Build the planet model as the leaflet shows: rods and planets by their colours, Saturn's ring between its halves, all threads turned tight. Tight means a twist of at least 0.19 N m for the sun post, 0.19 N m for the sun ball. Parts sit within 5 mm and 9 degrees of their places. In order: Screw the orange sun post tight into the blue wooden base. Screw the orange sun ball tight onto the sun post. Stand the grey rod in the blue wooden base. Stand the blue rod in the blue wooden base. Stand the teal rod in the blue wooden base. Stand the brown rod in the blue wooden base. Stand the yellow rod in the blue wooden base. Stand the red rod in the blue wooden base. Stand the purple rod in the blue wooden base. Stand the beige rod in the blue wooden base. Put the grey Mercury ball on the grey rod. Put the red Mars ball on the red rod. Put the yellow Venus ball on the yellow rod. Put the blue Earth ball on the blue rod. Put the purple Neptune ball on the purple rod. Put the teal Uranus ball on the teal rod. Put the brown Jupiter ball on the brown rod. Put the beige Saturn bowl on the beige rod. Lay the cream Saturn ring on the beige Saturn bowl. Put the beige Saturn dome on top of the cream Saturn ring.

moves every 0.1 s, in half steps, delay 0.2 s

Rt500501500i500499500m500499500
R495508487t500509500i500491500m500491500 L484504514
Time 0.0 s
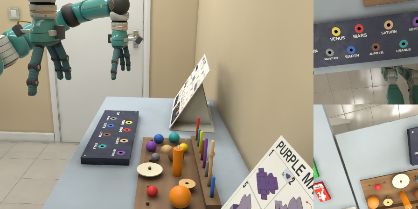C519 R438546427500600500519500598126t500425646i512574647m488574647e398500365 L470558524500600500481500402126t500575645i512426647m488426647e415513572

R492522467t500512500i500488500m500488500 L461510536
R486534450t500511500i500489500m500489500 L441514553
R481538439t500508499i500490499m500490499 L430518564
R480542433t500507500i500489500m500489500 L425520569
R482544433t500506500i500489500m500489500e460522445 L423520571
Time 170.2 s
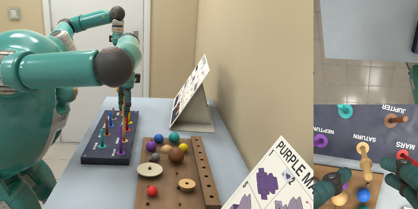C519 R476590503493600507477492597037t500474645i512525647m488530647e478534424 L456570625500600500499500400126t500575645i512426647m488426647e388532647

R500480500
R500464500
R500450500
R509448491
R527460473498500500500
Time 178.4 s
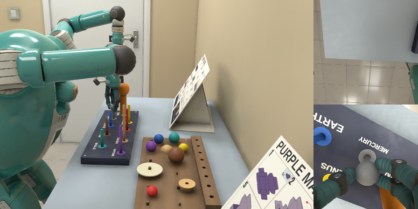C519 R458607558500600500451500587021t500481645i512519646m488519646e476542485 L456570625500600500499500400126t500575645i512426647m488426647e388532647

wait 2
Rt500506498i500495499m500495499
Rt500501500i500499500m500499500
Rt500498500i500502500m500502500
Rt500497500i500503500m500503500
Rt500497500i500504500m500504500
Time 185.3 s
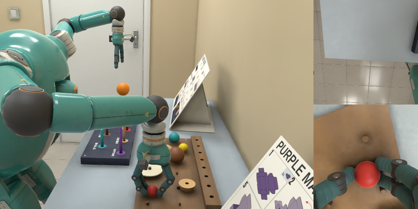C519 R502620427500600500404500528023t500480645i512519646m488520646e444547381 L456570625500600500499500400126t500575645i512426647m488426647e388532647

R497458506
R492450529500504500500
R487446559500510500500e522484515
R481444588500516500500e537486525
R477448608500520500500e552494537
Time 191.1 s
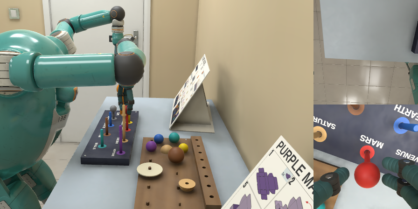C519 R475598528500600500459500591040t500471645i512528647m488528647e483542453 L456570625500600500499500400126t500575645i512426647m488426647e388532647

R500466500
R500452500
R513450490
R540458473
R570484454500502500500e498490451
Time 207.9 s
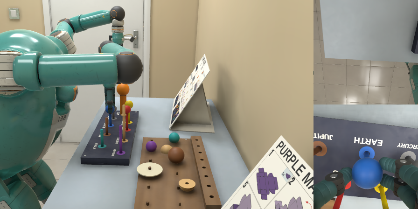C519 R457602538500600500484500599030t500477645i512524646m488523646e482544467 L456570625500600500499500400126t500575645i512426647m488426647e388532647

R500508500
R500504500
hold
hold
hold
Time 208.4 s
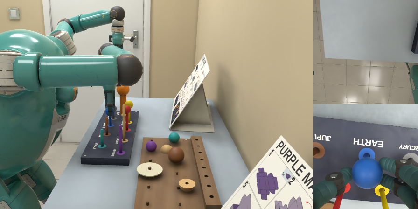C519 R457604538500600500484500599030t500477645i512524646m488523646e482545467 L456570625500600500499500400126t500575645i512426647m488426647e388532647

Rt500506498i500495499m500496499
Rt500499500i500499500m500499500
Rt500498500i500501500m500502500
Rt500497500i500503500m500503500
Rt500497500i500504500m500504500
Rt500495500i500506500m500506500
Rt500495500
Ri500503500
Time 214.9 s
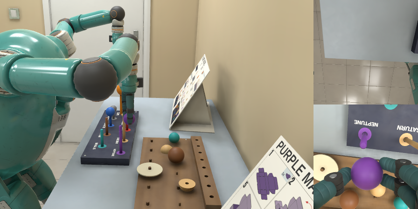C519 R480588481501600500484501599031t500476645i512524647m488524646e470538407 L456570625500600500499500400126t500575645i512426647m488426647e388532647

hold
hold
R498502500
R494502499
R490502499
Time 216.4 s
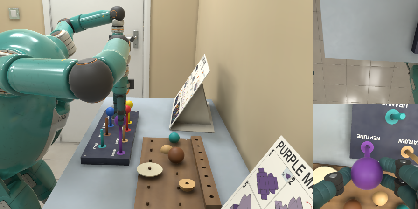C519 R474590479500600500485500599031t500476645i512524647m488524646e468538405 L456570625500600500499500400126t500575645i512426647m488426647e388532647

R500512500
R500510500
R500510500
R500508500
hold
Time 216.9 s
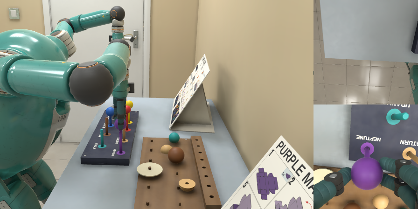C519 R474593479500600500484500599031t500476645i512524647m488524646e468540405 L456570625500600500499500400126t500575645i512426647m488426647e388532647

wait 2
Rt500506498i500495499m500495499
Rt500500499i500499500m500499500
Rt500498500i500502500m500502500
Rt500498500i500503500m500503500
Rt500497500i500504500m500504500
Rt500494500i500507500m500506500
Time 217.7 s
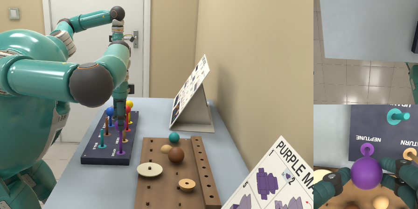C519 R474594479500600500484500599034t500474645i512525647m488525646e468541405 L456570625500600500499500400126t500575645i512426647m488426647e388532647

Ri500505500
hold
hold
hold
R500494500
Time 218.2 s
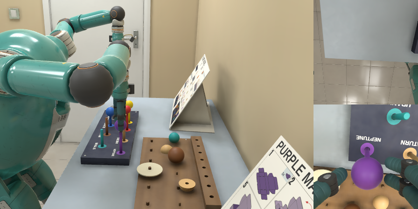C519 R474594479500600500484500599047t500468645i512532647m488531646e468541405 L456570625500600500499500400126t500575645i512426647m488426647e388532647

R500480500
R500462500
R500446500
R515454512
R541478529500498500500e520486535
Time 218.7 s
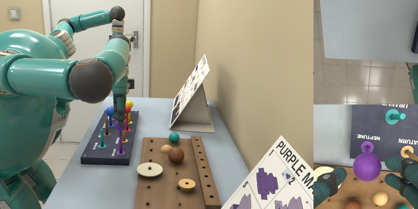C519 R474588479500600500484500599047t500468645i512532647m488531646e468538405 L456570625500600500499500400126t500575645i512426647m488426647e388532647

R565508544500494500500
R582528556500492500500
R589542561500490500500
R591548561500488500500
R589548561502488498500
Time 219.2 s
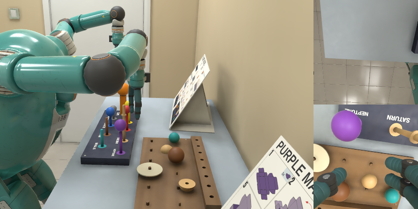C519 R489587489500600499480501598047t500468645i512532647m488531646e474537415 L456570625500600500499500400126t500575645i512426647m488426647e388532647

R589550561502490498500
R586550559500490498500
R580552556500490498500
R567548546502492498500
R547546530e506516549
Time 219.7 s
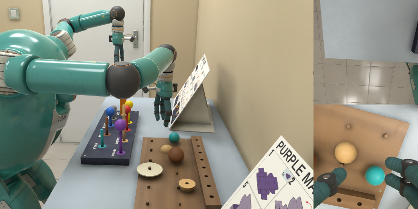C519 R512600506499600499470500596047t500468645i512532647m488531646e481545435 L456570625500600500499500400126t500575645i512426647m488426647e388532647

R526532515500498498500
R511514507
hold
hold
hold
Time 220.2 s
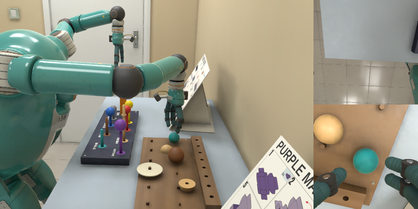C519 R521608512500600500467500595047t500468645i512532647m488531646e483549447 L456570625500600500499500400126t500575645i512426647m488426647e388532647

R502522498
R504544498
R502554498
R502546498
R500528500
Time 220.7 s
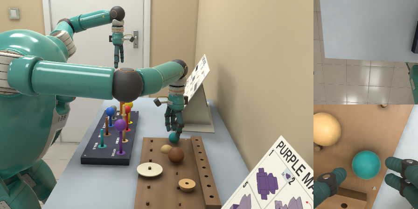C519 R522614511500600500468500595047t500468645i512532647m488531646e483552447 L456570625500600500499500400126t500575645i512426647m488426647e388532647

R500510500
hold
R500500500
Rt500503501i500495500m500496500
Rt500510501i500489500m500489500
Rt500503500i500497500m500497500
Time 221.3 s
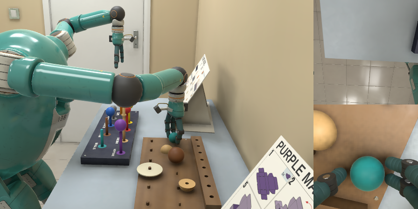C519 R522619511500600500468500595046t500468645i512531647m488531647e482555447 L456570625500600500499500400126t500575645i512426647m488426647e388532647

Rt500502500i500497500m500498500
Rt500503499i500497499m500499500
Rt500509498i500493498m500494499
Rt500514496i500489497m500490497
Rt500515496i500488497m500489497
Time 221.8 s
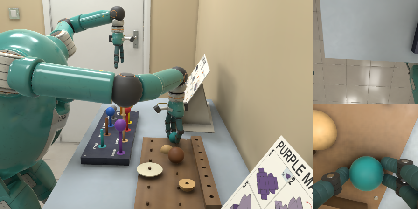C519 R522619511500600500468500595035t500473645i512526647m488526647e482555447 L456570625500600500499500400126t500575645i512426647m488426647e388532647

R500498500t500513496
R500490500t500513496
R500480500
R500468500
R496456500
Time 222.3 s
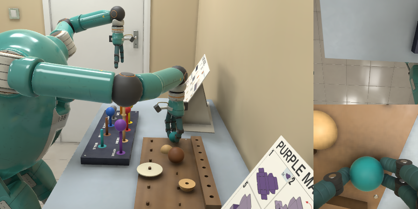C519 R522617511500600500468500595033t500475645i512525647m488524646e482554447 L456570625500600500499500400126t500575645i512426647m488426647e388532647

R483438494
R461426487500502500500e500458466
R436422480500504500500e496454451
R415422474500506500500
R403426468500506500500
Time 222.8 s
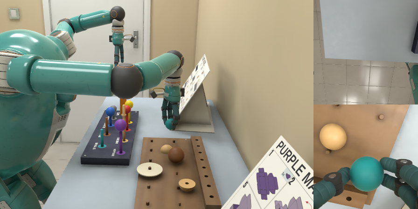C519 R514601509501600500469500595033t500475645i512525647m488524646e482545440 L456570625500600500499500400126t500575645i512426647m488426647e388532647

R397432467500508502500
R397434467500508502500
R397436467500508502500e483460458
R395438467500508502500e482456464
R393444469500508502500e482458468
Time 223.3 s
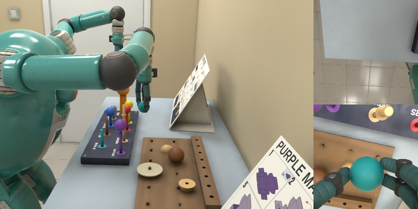C519 R490584501501600500475500597033t500475645i512525647m488524646e479538428 L456570625500600500499500400126t500575645i512426647m488426647e388532647

R395476469500508502500
R401514470500508502500
R432562480500506502500
R467590490500506502500
R488590497
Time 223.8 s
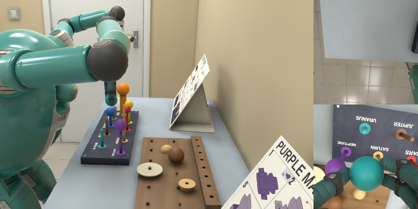C519 R463578492501600500482500598033t500475645i512525647m488524646e475530420 L456570625500600500499500400126t500575645i512426647m488426647e388532647

R498568500
R500534502
R500510500
R500500500
hold
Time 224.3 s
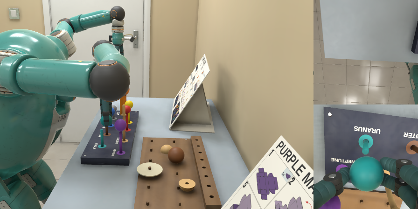C519 R460595492500600500484500599033t500475645i512525647m488524646e476541418 L456570625500600500499500400126t500575645i512426647m488426647e388532647

R500500500
R496502500
R492502499
R490504499
R488504499
R488504499
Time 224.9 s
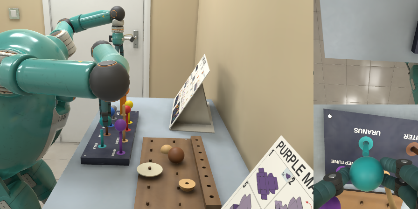C519 R459596491500600500484500599033t500475645i512525647m488524646e476542418 L456570625500600500499500400126t500575645i512426647m488426647e388532647

R490502499
R490504497
R492508497
R496510500
R498510500
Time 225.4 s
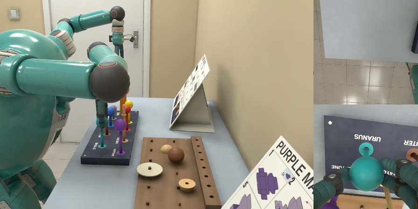C519 R457597491500600500483500599033t500475645i512525647m488524646e476542418 L456570625500600500499500400126t500575645i512426647m488426647e388532647

R500512500
R500512500
R500512500
R500512500
R500512500
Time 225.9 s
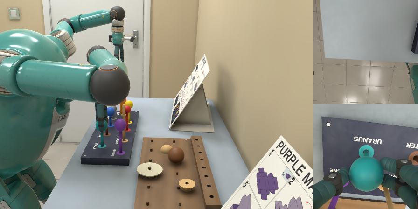C519 R456600491500600500484500599033t500475645i512525647m488524646e476545418 L456570625500600500499500400126t500575645i512426647m488426647e388532647

R500510500
hold
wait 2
Rt500507498i500494499m500495499
Rt500499500i500499500m500499500
Rt500498500i500501500m500502500
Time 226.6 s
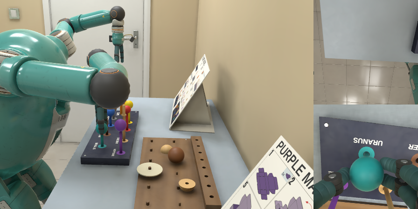C519 R456602491500600500483500599033t500475645i512525647m488524646e476546418 L456570625500600500499500400126t500575645i512426647m488426647e388532647

Rt500497500i500503500m500503500
Rt500497500i500504500m500504500
Rt500493500i500508500m500508500
Rt500489500i500512500m500512500
Rt500490500
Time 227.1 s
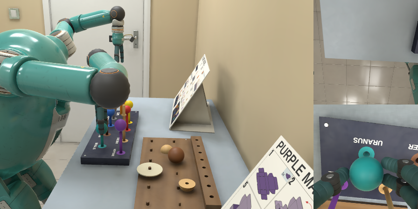C519 R456602491500600500483500599040t500471645i512528647m488528646e476546418 L456570625500600500499500400126t500575645i512426647m488426647e388532647

hold
hold
hold
hold
R500494500
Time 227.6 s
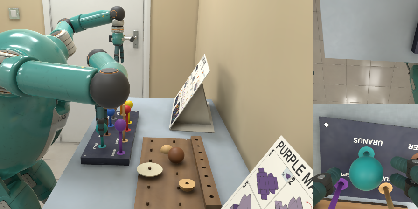C519 R456602491500600500483500599061t500460645i512539647m488538646e476546418 L456570625500600500499500400126t500575645i512426647m488426647e388532647

R500480500
R500462500
R500446500
R506432499
R519424494500498500500e490444487
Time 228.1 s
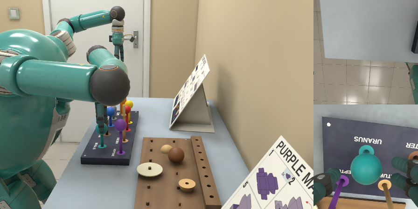C519 R456598491500600500483500599062t500460645i512539647m488539646e476543418 L456570625500600500499500400126t500575645i512426647m488426647e388532647

R546436487500496500500e485460476
R583464478500494500500e482490468
R608494471500494502500
R615518468500492502500
R615532468500492500500
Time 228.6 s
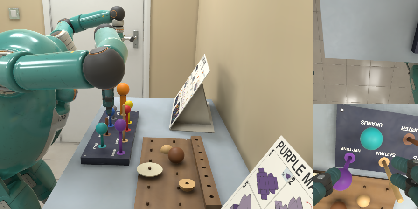C519 R466582488500600501481499598062t500460645i512539647m488539646e473534414 L456570625500600500499500400126t500575645i512426647m488426647e388532647

R613536469498490498500
R613538469498490498500
R613540469500492498500
R608546471500492498500e510520515
R600552474500492498500e513518522
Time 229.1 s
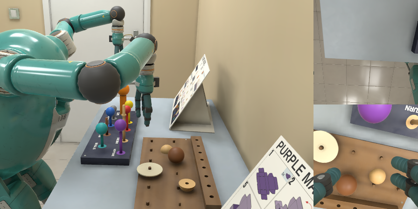C519 R500590479499600500473499596062t500460645i512539647m488539646e472542411 L456570625500600500499500400126t500575645i512426647m488426647e388532647

R579554481
R550554490498498498500
R525540495498498498500
R510518499
hold
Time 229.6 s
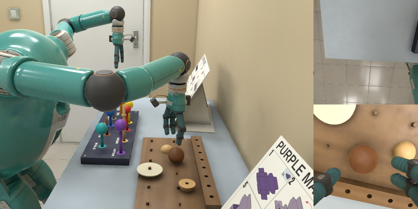C519 R520603474499600500468500595062t500460645i512539647m488539646e474548415 L456570625500600500499500400126t500575645i512426647m488426647e388532647

hold
hold
hold
R500518498
R500536498
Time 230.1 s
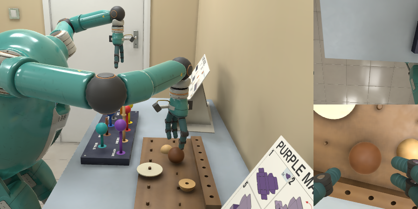C519 R521604474500600500468500595062t500460645i512539647m488539646e474548415 L456570625500600500499500400126t500575645i512426647m488426647e388532647

R500544498
R502542498500498500500
R500540500
R500534500
R500522498
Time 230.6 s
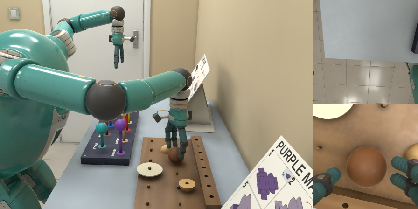C519 R521615474500600500467500594062t500460645i512539647m488539646e474553415 L456570625500600500499500400126t500575645i512426647m488426647e388532647

hold
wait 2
Rt500508500i500492500m500492500
Rt500502500i500498500m500498500
Rt500507499i500495499m500495499
Rt500505500i500495500m500495500
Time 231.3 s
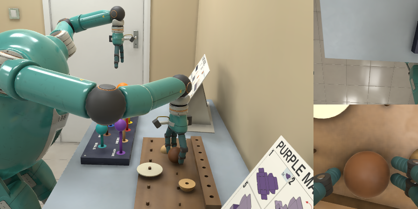C519 R521618473500600500467500594060t500461646i512538647m488538646e474555415 L456570625500600500499500400126t500575645i512426647m488426647e388532647

hold
Rt500504500i500495500
Rt500502500i500499500m500499500
Rt500508498i500495499m500495499
Rt500513497i500492498m500491498
Rt500514497i500490498m500490498
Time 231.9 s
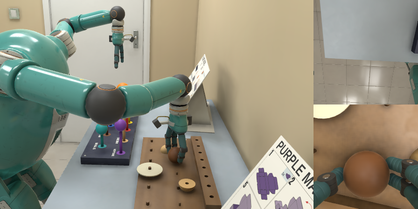C519 R521617473500600500467500594048t500467646i512532647m488533647e474555415 L456570625500600500499500400126t500575645i512426647m488426647e388532647

R500494502t500514497i500489498m500489498
R500486502
R500472500
R500462500m500489498
R491448505
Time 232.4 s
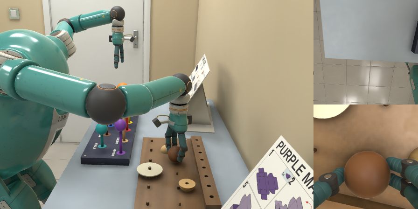C519 R521616474500600500467500594046t500469645i512531647m488532646e474554415 L456570625500600500499500400126t500575645i512426647m488426647e388532647

R478436515500502500500
R460426531e504460502
R438426549500504500500e505458509
R425432557500506500500
R418436561500506500500
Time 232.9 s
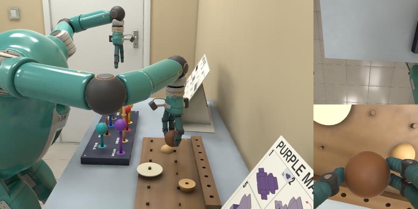C519 R517602477501600500468500595046t500469645i512531647m488532646e474547415 L456570625500600500499500400126t500575645i512426647m488426647e388532647

R416442562500506502500
R416440564500506502500
R416440564500508502500
R415440566500508500500e510442548
R415444566500506500500e506428553
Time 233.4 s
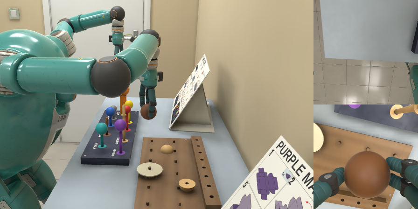C519 R493583495501600500474500597046t500469645i512531647m488532646e478537424 L456570625500600500499500400126t500575645i512426647m488426647e388532647

R413448566500506502500e505438561
R414472564502508502500e506462567
R418510561502508500500
R438552547500506500500
R466584528500504502500
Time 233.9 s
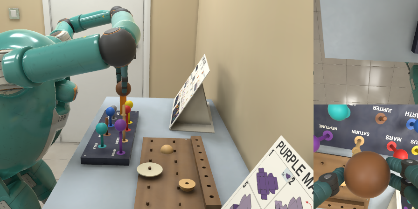C519 R472571510501600500480500598046t500469645i512531647m488532646e479524437 L456570625500600500499500400126t500575645i512426647m488426647e388532647

R486590512
R498574504502502500500
R500546500
R500520500
hold
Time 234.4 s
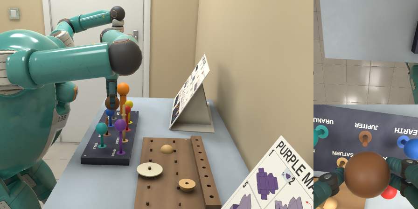C519 R462591517500600500484500599046t500469645i512531647m488532646e482534445 L456570625500600500499500400126t500575645i512426647m488426647e388532647

hold
hold
R496500498
R492502497
R490502497
R490502497
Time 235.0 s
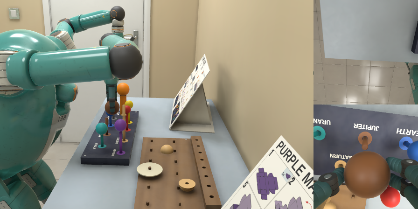C519 R462592517500600500484500599046t500469645i512531647m488532646e482535445 L456570625500600500499500400126t500575645i512426647m488426647e388532647

R490504499
R490504499
R488502497
R488502497
R490502499
